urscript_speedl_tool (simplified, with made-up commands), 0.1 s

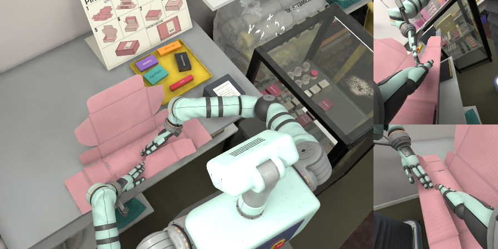R 24 1452 670, 26 76 -60, -91 40 11, 25, tips 46 88 62, 22 121 81, 2 129 85. L -96 1487 557, 11 99 5, -45 9 -89, 29, tips 47 -87 63, 23 -121 81, 14 -136 74. Base. Camera 2340, 6 87 48, 100 -7 0

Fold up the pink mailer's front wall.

right: speedl(in_tool([0.000, 0.000, 0.000, 0.00, 0.00, 0.00]), a=5)
right: rq_move(225)
right: set_thumb([0.000, 0.000, 0.000])
right: set_index([0.000, 0.000, 0.000])
right: set_middle([0.000, 0.000, 0.000])
left: speedl(in_tool([0.000, 0.000, 0.000, 0.00, 0.00, 0.00]), a=5)
left: rq_move(211)
left: set_thumb([0.000, 0.000, 0.000])
left: set_index([0.000, 0.000, 0.000])
left: set_middle([0.001, 0.011, 0.011])
set_base([0.000, 0.000, 0.00])
